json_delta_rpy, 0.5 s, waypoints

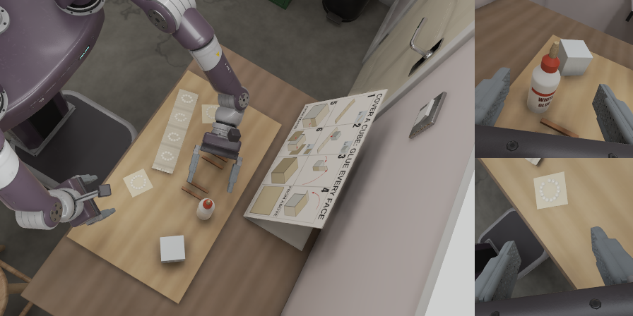R 394 -218 137, 10 46 -88, 87 -47 -15, 80. L 604 -45 128, 26 -89 -38, -95 -30 7, 94. Base. Camera 661 -338 1136, -3 36 -93, 86 48 16

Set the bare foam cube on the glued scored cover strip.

{"right": {"position": {"x": -0.5, "y": -0.4, "z": 0.1}, "rotation": {"roll": 0.0, "pitch": -0.1, "yaw": 0.0}}, "left": {"position": {"x": -20.8, "y": -61.6, "z": 92.3}, "rotation": {"roll": 18.7, "pitch": 12.3, "yaw": 3.7}}, "base": {"forward": -0.1, "left": 0.1, "turn_left": 0.0}}
